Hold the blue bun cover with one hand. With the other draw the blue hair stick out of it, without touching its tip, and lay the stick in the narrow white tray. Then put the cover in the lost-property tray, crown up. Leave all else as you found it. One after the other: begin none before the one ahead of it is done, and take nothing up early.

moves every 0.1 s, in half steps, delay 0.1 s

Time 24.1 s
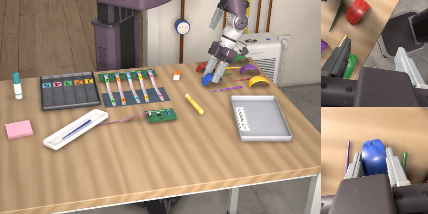C531 R544717665461588475445500584039e546602688 L555692718458586473446500584078e560578753

R512442472501494498500
R525456447503484497500
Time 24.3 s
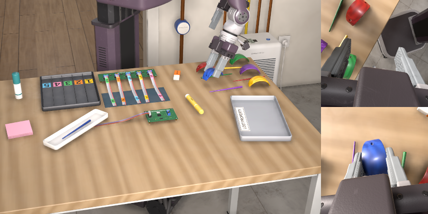C531 R545711664461589474445500583039e544596688 L555692718458586473446500584078e560578753

R537474427505474497500
R543490414505468495500
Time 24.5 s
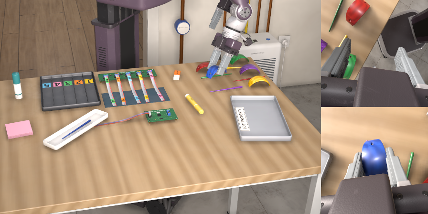C531 R548707657464590473439499579039e542593686 L555692718458586473446500584078e560578754

R546496409502464494500
R546498409500464494500
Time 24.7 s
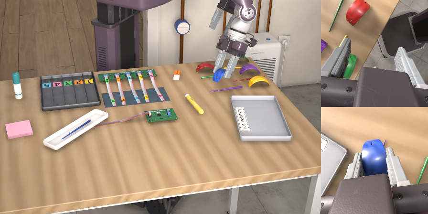C531 R553707648469591472430498571039e541593682 L555692718458586473446500584078e560578754

R548496410499464496500
R546498409499462498500
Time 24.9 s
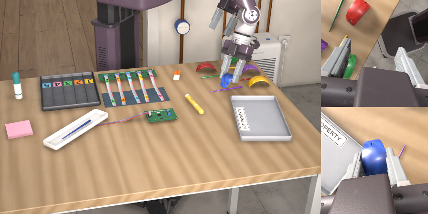C531 R558706638474591468421499562039e540595677 L555692718458586473446500584078e560578754

R547498407496462499500
R549498408494464498500
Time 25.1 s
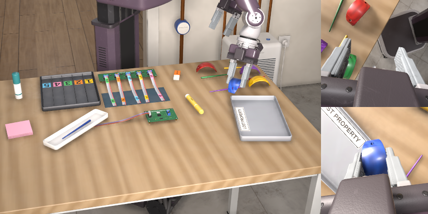C531 R563706629479591465413499550039e539599674 L555692718458586473446500584078e560578754

R546504411492464500500
R544514417489466501500
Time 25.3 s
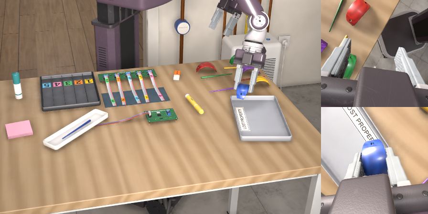C531 R569706619483591461408500539039e538603670 L555692718458587473446500584078e560578754

R536522433491472502500
R523522455493480502500
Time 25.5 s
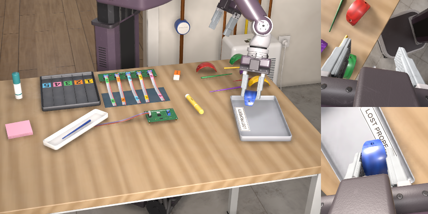C531 R573708611487589457404500528039e538610668 L555692718458587473446500584078e560578754

R513516477494486500500
hold
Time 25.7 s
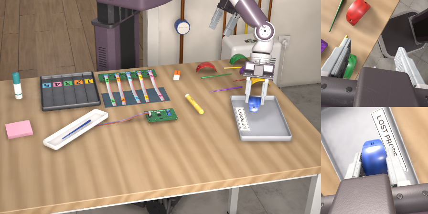C531 R575711606489589455402499522039e537616666 L555692717458587473446500584078e560578754

R501500502
hold
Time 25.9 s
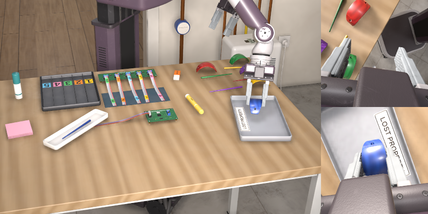C531 R575711606490588453402500520039e537618666 L555692718458587473446500584078e560578754

hold
hold
hold
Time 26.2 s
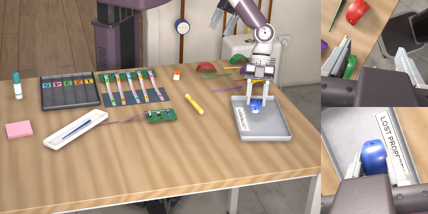C531 R576711606490588453402500520039e537618666 L555692718458586473446500584078e560578754

R499498504
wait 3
R497510503
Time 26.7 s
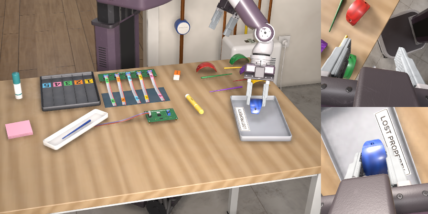C531 R576711606490588453402500520039e537618666 L555692718458586473446500584078e560578754

R497522503
R497528503
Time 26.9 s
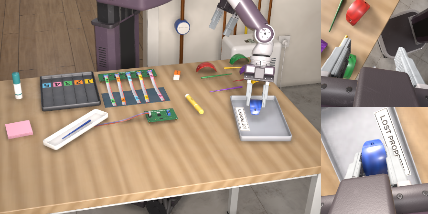C531 R575713606490588454402500520039e537619666 L555692718458586473446500584078e560578754

R498526501502500501500
R498522501
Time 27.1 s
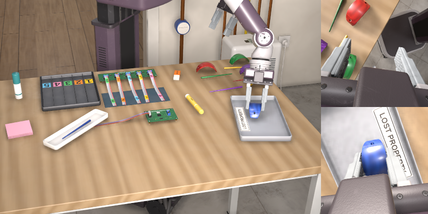C531 R575716606490588454402499520039e537622666 L555692718458587473446500584078e560578754

R498516501
R499506502
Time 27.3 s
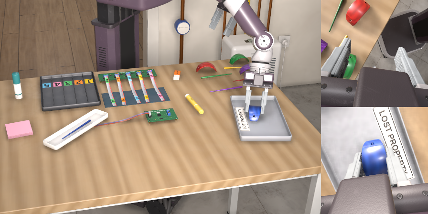C531 R575719606489588455402499520039e537625666 L555692718458587473446500584078e560578754

hold
hold
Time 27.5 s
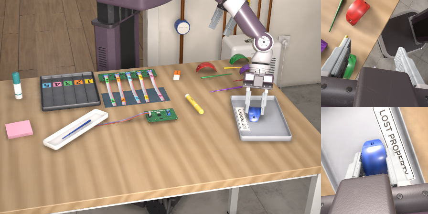C531 R575719606490588454402499520039e537626666 L555692718458587473446500584078e560578754

R499498502500500500517
hold
hold
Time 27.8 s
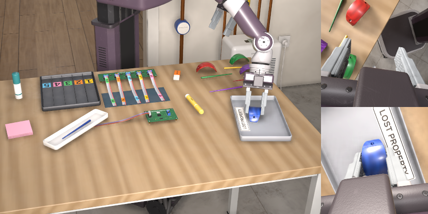C531 R575719606490588454402499520039e537626666 L555692718458586473446500584078e560578754

R497498503
R497496503
